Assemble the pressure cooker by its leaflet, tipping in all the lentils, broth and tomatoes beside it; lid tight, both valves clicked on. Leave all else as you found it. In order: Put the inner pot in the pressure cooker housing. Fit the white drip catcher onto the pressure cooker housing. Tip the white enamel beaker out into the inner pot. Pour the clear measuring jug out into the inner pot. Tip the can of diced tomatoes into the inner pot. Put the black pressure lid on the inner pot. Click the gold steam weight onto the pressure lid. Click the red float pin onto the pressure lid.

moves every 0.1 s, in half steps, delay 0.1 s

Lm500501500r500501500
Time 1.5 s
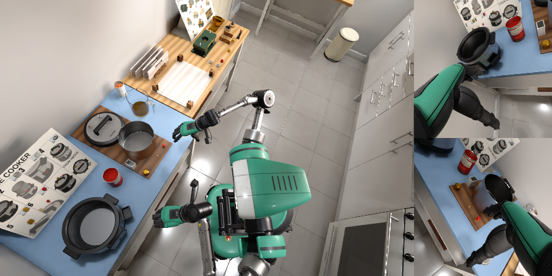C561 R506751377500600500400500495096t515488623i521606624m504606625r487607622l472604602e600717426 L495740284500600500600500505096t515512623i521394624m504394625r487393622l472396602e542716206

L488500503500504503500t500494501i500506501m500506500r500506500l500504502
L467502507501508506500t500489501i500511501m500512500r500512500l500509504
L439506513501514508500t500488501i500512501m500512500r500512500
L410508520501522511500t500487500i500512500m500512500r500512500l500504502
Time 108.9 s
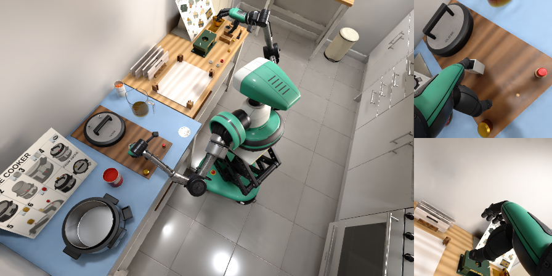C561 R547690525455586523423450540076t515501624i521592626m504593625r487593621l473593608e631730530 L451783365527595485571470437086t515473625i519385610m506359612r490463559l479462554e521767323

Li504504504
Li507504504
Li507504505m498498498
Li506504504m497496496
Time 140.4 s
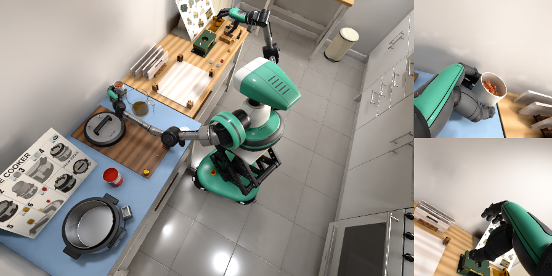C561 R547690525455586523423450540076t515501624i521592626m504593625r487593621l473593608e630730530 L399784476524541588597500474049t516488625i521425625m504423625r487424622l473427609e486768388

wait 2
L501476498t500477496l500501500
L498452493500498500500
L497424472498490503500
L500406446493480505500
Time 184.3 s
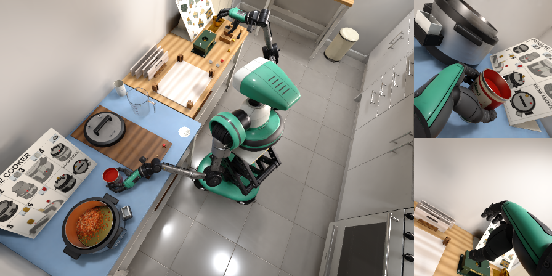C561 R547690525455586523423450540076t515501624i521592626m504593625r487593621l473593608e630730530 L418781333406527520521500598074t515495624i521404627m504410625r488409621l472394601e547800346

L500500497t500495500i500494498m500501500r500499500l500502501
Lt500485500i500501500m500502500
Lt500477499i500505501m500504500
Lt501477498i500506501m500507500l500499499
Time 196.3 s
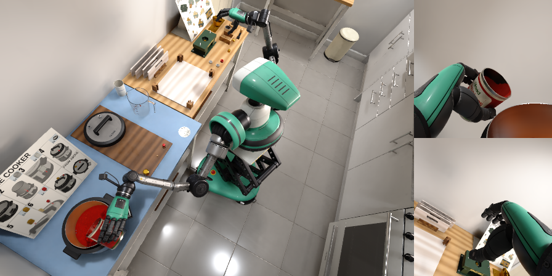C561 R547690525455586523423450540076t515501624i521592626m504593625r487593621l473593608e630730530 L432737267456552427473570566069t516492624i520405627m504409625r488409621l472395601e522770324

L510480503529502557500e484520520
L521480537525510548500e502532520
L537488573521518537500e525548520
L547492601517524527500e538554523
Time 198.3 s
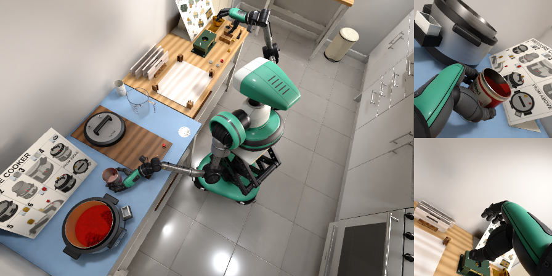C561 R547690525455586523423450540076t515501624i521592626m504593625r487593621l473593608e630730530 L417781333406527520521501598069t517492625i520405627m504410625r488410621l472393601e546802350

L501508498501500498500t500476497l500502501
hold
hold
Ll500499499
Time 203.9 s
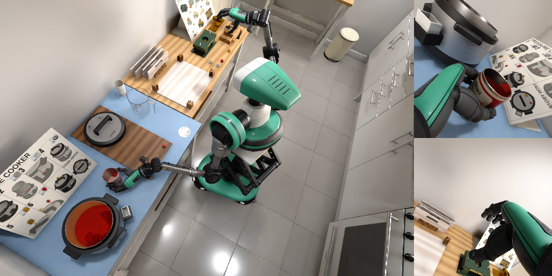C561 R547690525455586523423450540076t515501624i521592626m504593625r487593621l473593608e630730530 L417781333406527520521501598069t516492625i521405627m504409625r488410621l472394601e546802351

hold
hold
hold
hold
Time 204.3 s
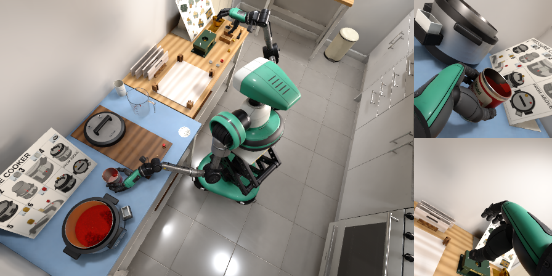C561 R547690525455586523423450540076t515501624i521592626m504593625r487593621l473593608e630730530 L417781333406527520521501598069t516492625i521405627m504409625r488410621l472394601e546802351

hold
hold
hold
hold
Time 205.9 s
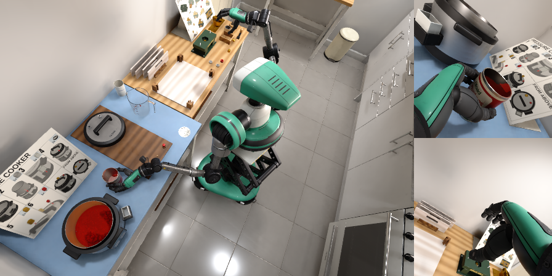C561 R547690525455586523423450540076t515501624i521592626m504593625r487593621l473593608e630730530 L417781333406527520521501598069t516492625i521406627m504409625r488410621l472394601e546802351

hold
hold
hold
hold
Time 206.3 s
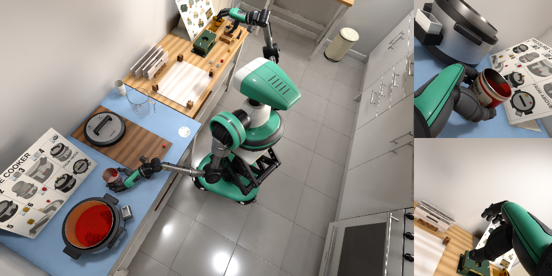C561 R547690525455586523423450540076t515501624i521592626m504593625r487593621l473593608e630730530 L417781333406527520521501598069t516492625i521405627m504409625r488410621l472394601e546802351

Lt500476497i499505501m501509500r499503501
hold
hold
hold
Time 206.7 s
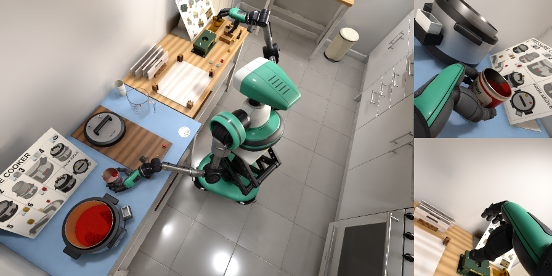C561 R547690525455586523423450540076t515501624i521592626m504593625r487593621l473593608e630730530 L417781333406527520521501598069t517492625i521406627m505409626r488410622l472394601e546802351

hold
hold
hold
hold
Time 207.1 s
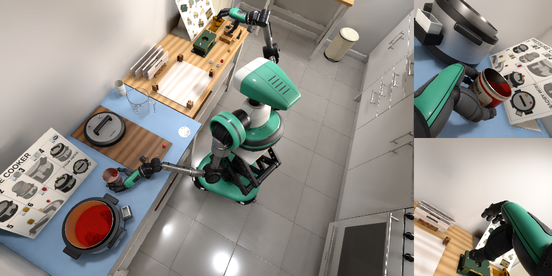C561 R547690525455586523423450540076t515501624i521592626m504593625r487593621l473593608e630730530 L417781333406527520521501598069t517492625i521406627m505409626r488410622l472394601e546802351

hold
hold
hold
hold
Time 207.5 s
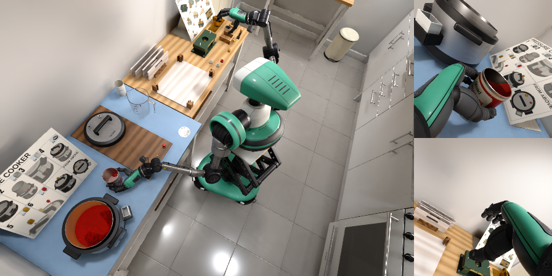C561 R547690525455586523423450540076t515501624i521592626m504593625r487593621l473593608e630730530 L417781333406527520521501598069t517492625i521406627m505409626r488410622l472394601e546802351

hold
hold
hold
Lt499476497m499510499r501502500
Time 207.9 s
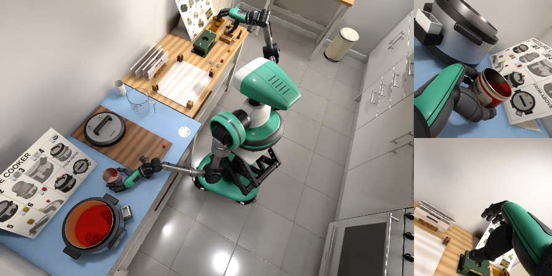C561 R547690525455586523423450540076t515501624i521592626m504593625r487593621l473593608e630730530 L417781333406527520521501598069t517492625i521406627m505409626r488410622l472394601e546802351

hold
hold
L498506499t499483499i499504501m500507500r500502500
L498504499t500495500i500501500m500502500r500501500
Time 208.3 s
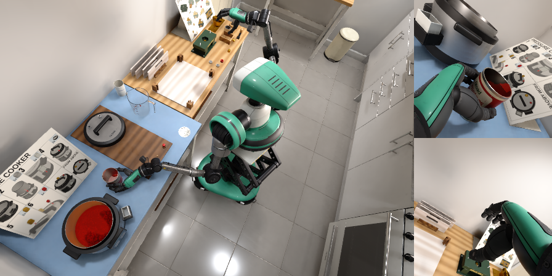C561 R547690525455586523423450540076t515501624i521592626m504593625r487593621l473593608e630730530 L417781333406527520521501598070t517492625i520405627m505409626r488410622l472394601e546802351

Lt500501500i500499500m500499500r500499500l500499500
Lt500501500i500499500m500498500r500498500l500498499
Lt500501500i500497499m500498500r500497500l500498498
L503500500t500501500i500497499m500497500r500497500l500497498
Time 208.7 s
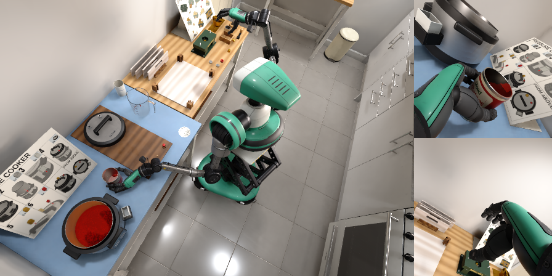C561 R547690525455586523423450540076t515501624i521592626m504593625r487593621l473593608e630730530 L417782333406527520521500598074t517495625i521404627m505407626r488407622l472392600e546802351

L518490497t499507500i500491497m500494500r500494500l500494495
L536480493t499516499i500483493m500489500r500489500l500490492
L553466494t499519497i500482491m499485498r500487498l499490491
L556452504500502500500t499518493i500479486m499483494r500484495l498489489e539490480
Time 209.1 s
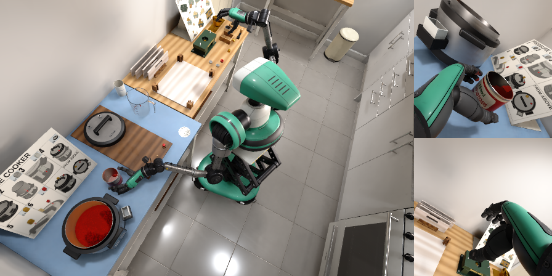C561 R547690525455586523423450540076t515501624i521592626m504593625r487593621l473593608e630730530 L424778332406527520521500598096t516509624i521388621m505396625r488397621l471382592e551802349

L524432534497508498500t499515493i500485489m499483491r500484492l498493492e499484469
L485416567494516495500t499517490i500488490m500484489r500484490e450478463
L464408584492524491500t498515489m500486489r500485489e421466455
L461406587489530488500t500510491r500489491e409452450
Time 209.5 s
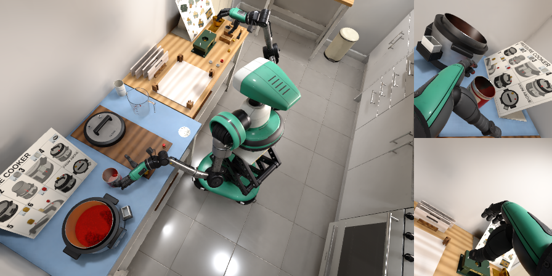C561 R547690525455586523423450540076t515501624i521592626m504593625r487593621l473593608e630730530 L424761344409532528531503595096t515530613i521371608m504375613r488376610l469375584e544797342

L463404585486536489500e406440451
L462406583484540488500t501502498e406430458
L467416573482544488500e418428465
L470428560477546490500
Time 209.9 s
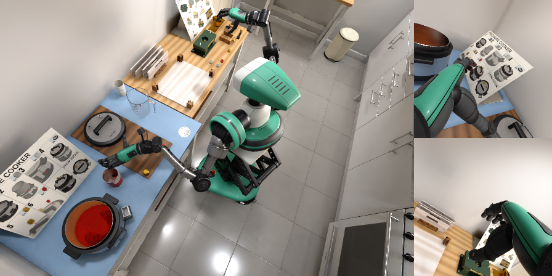C561 R547690525455586523423450540076t515501624i521592626m504593625r487593621l473593608e630730530 L416741364427546550561511579096t515535608i521371607m504371609r488370605l469375584e524783333

L475444547475548493500
L480454535474550494500
L484468523474548494500
L489476514474548497500
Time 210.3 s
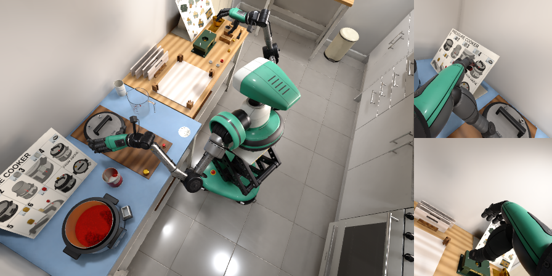C561 R547690525455586523423450540076t515501624i521592626m504593625r487593621l473593608e630730530 L413733372447559561583519553096t515535607i521371607m504371609r488370605l469375584e514771330

L490482510476548498500i500501501
L489484507476548498500
L491488505473548499500
L492488507473548499500
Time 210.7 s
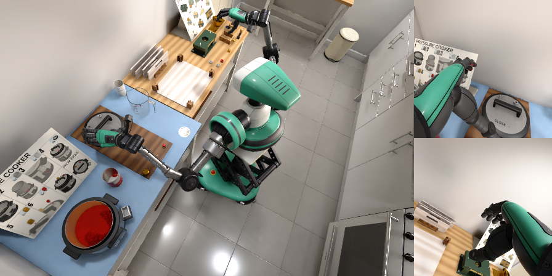C561 R547690525455586523423450540076t515501624i521592626m504593625r487593621l473593608e630730530 L412730374475573563596524510096t515536607i521371608m504371609r488370605l469375584e508761329

L493486509473546499500
L491486511473546499500
L493488512474546500500
L493488512476546498500
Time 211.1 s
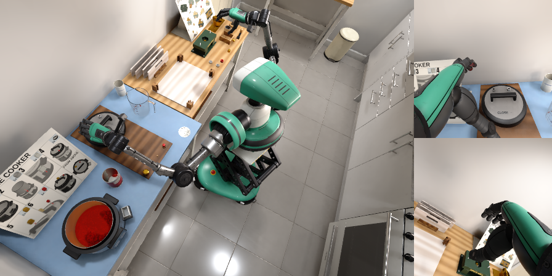C561 R547690525455586523423450540076t515501624i521592626m504593625r487593621l473593608e630730530 L411728376496585553593522471096t515536607i521372608m504371609r488370605l469375584e500748332

L494490511477540500500
L495490509480532499500
L498494506486524499500
L498494503490516500500
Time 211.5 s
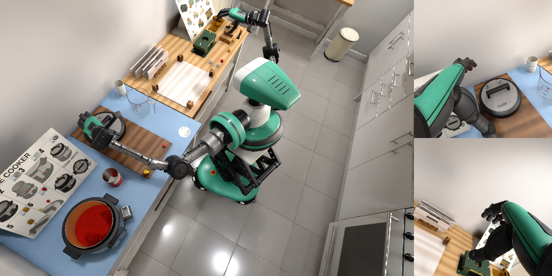C561 R547690525455586523423450540076t515501624i521592626m504593625r487593621l473593608e630730530 L411727378508591540584515448096t515536607i521372608m504371609r488370605l469375584e495734336

hold
L500498500499502502500
hold
hold
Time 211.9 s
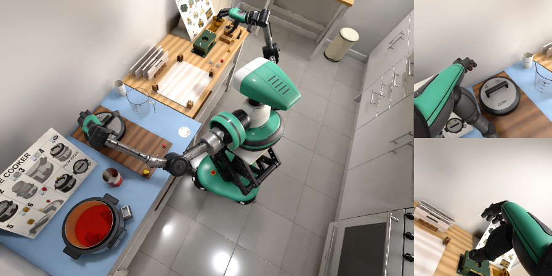C561 R547690525455586523423450540076t515501624i521592626m504593625r487593621l473593608e630730530 L411727378509592539583515446096t515536607i521372608m504371609r488370605l469375584e495732336

hold
B498502498
B495506494
B491511490
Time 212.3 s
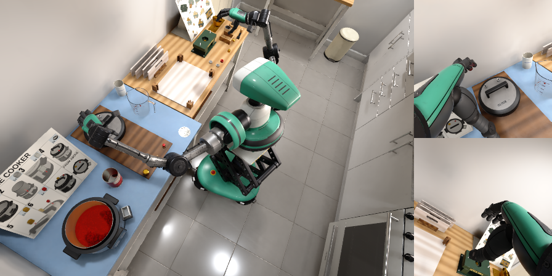C561 R548691524456586524424450541076t515501624i521592626m504593625r487593621l473593608e631730528 L410727378509592539582515445096t515536607i521372608m504371609r488370605l469375584e494732336

B488515486
B484519482
B481523478
B478527475
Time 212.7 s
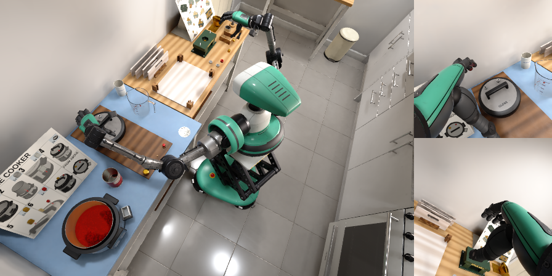C561 R554691515457586526426450545076t515501624i521592626m504593625r487593621l473593608e636730516 L407727378511592538579515441096t515536607i521372608m504371609r488370605l469375584e489732332

L500500497 B476531472
B474534469
B472536466
B469538464
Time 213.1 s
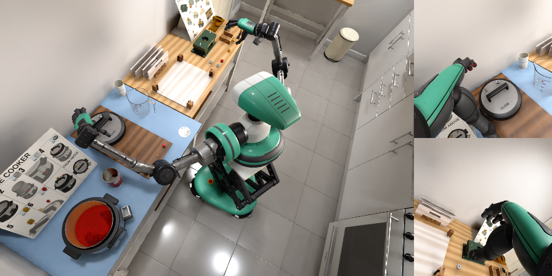C561 R560690503459586530430450551076t515501624i521592626m504593625r487593621l473593608e643730495 L403727379514592537574515435096t515536607i521372608m504371609r488370605l469375584e480732325

B468541462
B467542461
B467543461
B467543460
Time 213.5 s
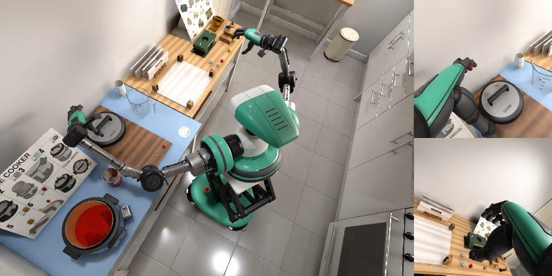C561 R568690483464586535437450559076t515501624i521592626m504593625r487593621l473593608e649730468 L396727380519592535565515425096t515536607i521372608m504371609r488370605l469375584e467732318

B467542460
B467541461
B468541463
B470539464
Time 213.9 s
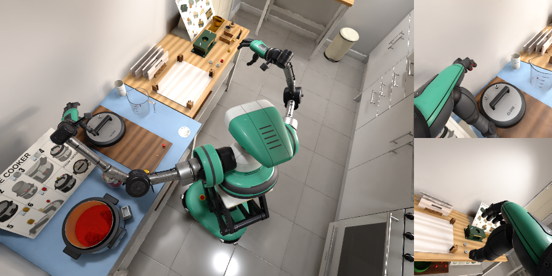C561 R574690465468586539445450566076t515501624i521592626m504593625r487593621l473593608e652730440 L391726382523592533556515418096t515536607i521372608m504371609r488370605l469375584e454732312

B471536466
B473534469
B476531471
B478527474
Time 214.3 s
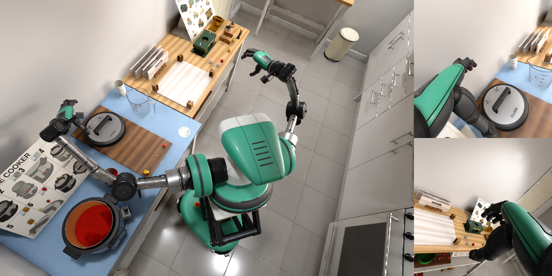C561 R576690450472586542451450571076t515501624i521592626m504593625r487593621l473593608e652730417 L386727385526592530548515414096t515536607i521372608m504371609r488370605l469375584e442732309

B481523478
B484520482
B488516485
B491511489
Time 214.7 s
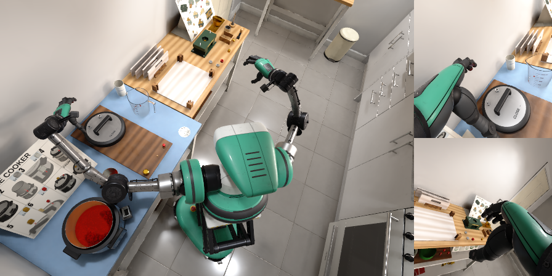C561 R577690442474586543455450573076t515501624i521592626m504593625r487593621l473593608e651730404 L384727386527592529544515411096t515536607i521372608m504371609r488370605l469375584e435732307

B495506494
hold
hold
hold
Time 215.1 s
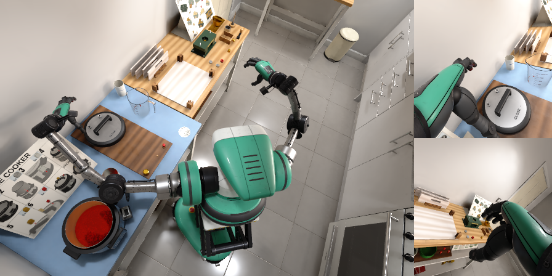C561 R577690440474586543455450574076t515501624i521592626m504593625r487593621l473593608e650730401 L384727387528592529543515411096t515536607i521372608m504371609r488370605l469375584e434732307

hold
hold
L502508504499506502500
L503520512498512506500
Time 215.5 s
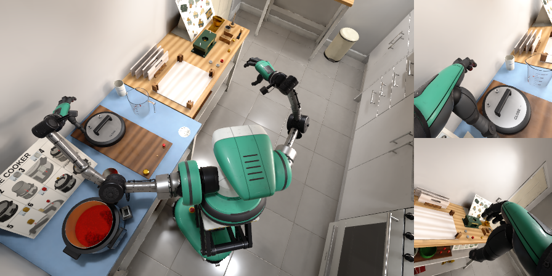C561 R577690440474586543455450574076t515501624i521592626m504593625r487593621l473593608e650730401 L384728387527592527540515410096t515536607i521372608m504371609r488370605l469375584e434732307

L503532518495518509500
L504544524493524512500
L506554531492532517500
L507564536492538519500
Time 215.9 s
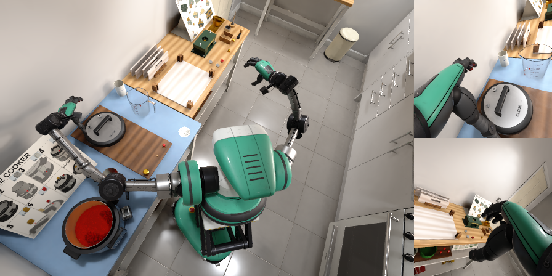C561 R577690440474586543455450574076t515501624i521592626m504593625r487593621l473593608e650730401 L385739393522596517519513403096t515536607i521372608m504371609r488370605l469375584e434730310

L509572540491542521500
L509574540491542521500
L509572540491542521500
L508568537492540519500
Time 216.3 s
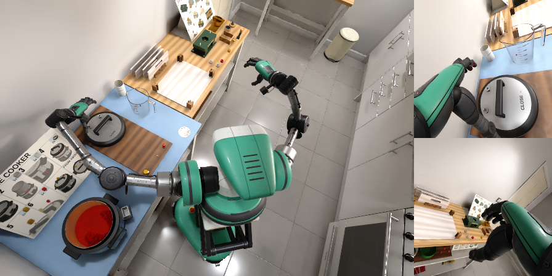C561 R577690440474586543455450574076t515501624i521592626m504593625r487593621l473593608e650730401 L387755401511599505485506401096t515536607i521372608m504371609r488370605l469375584e434725318

L508560532493534518500
L506548525496528515500
L505534517498520512500
L504522511498512509500
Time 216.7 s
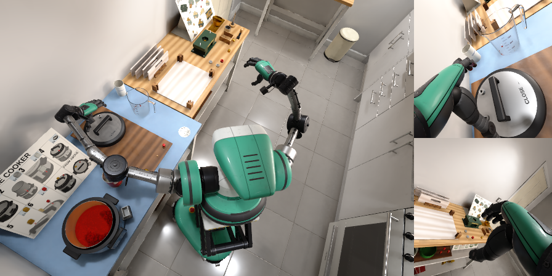C561 R577690441474586543455450574076t515501624i521592626m504593625r487593621l473593608e650730401 L387764405501600501467501406096t515536607i521372608m504371609r488370605l469375584e435724326

L502512507499506504500
hold
hold
hold
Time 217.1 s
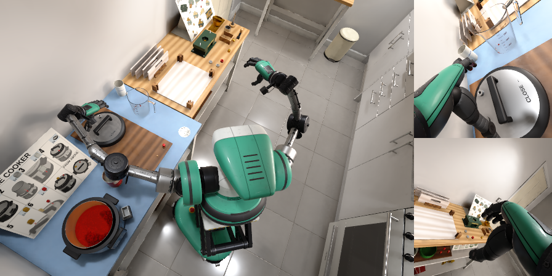C561 R577690441474586543455450574076t515501624i521592626m504593625r487593621l473593608e650730401 L388766406500600500465500406096t515536607i521372608m504371609r488370605l469375584e435724327

hold
hold
L504512498500504500500t500495505i500504504m500505505r500504504l501505505
L508526496498508499500
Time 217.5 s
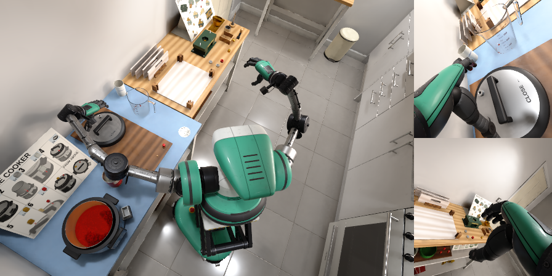C561 R577690440474586543455450574076t515501624i521592626m504593625r487593621l473593608e650730401 L388766406500600500464500407096t515535608i521372609m504372610r488371606l470377585e435724327

L507536495498508499500i500505504m500506504r499504504l502505505
L502540497498506499500t500497502i500505504m500506504r499505504l501506505
L501540498500504500500t500497502i500505504m500506504r500505504l500506505
L500532500i500505504m500505504r500505504l500505504
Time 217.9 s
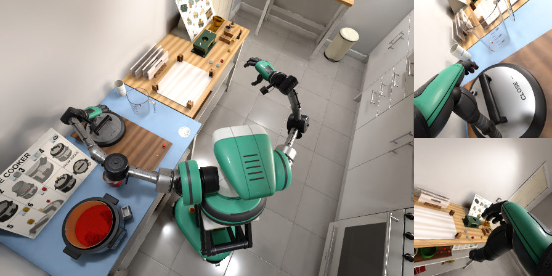C561 R577690441474586543455450574076t515501624i521592626m504593625r487593621l473593608e650730401 L389776405501600499460500409096t515529614i521379615m504380617r487378612l472390598e435726327

L500518500t500497502i500505504m500505504r500505504l499506504
Lt500497502i500505504m500505504r500505504l500508505
Lt500496502i501506504m500506503r500506504
Lt500495503i501502501m500500499r500506504l500505503
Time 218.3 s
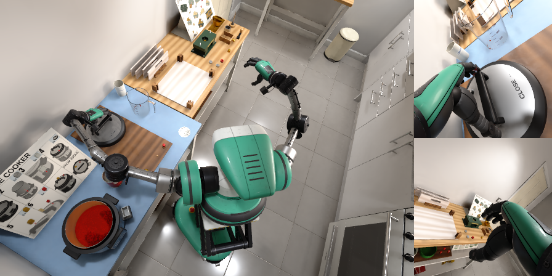C561 R577690441474586543455450574076t515501624i521592626m504593625r487593621l473593608e650730401 L389777406501600500460500409096t515525616i521384619m504384621r487384616l473400605e435727327

Lt500495503r500506503l499505503
L500500497t500495503m500499499r500506503l499505502
Lt500494502i500508504m500505502l499491495
Lt501478505i499518506m500511503r500502501
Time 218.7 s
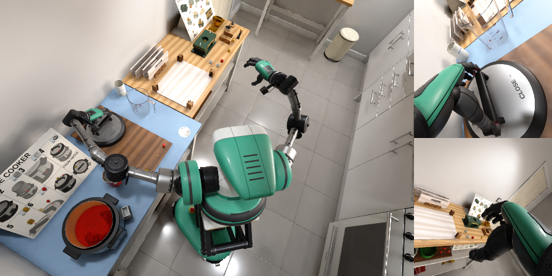C561 R577690440474586543455450574076t515501624i521592626m504593625r487593621l473593608e650730401 L389777405501600500460500408096t515520619i521384619m504384620r488391621l472399604e435727327

Lt502462506i499527507m500516503
Lt502457505i499529507m500517503
Lt502459505i499530507m501517503
hold
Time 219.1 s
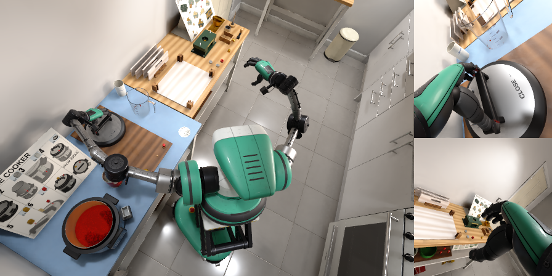C561 R577690440474586543455450574076t515501624i521592626m504593625r487593621l473593608e650730401 L389777405500600499460500408096t515518620i521385619m503385620r488391621l471394601e435727327

L500498500
L501484498
L502464497
L505436484
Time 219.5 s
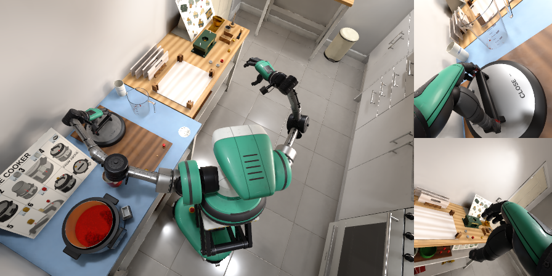C561 R577691441474587543455450574076t515501624i521592626m504593625r487593621l473593608e650730401 L389773405501600499460499409096t516515621i523382618m503395622r488391621l471394601e435726326

L509412466t500461503i497534508m502506501
L513402449i496537508m502500500
L514400437
L514410437i495539509m503502501
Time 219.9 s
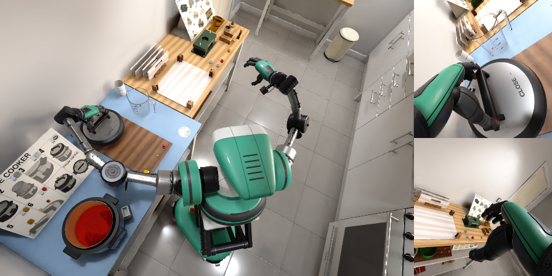C561 R577690440474586543455450574076t515501624i521592626m504593625r487593621l473593608e650730401 L391753394500600500460500408096t515513622i524381617m503394622r488391621l471394601e434725317

L512422446
L510440459t501465503i495541509
L510456472498500499500
L506476487
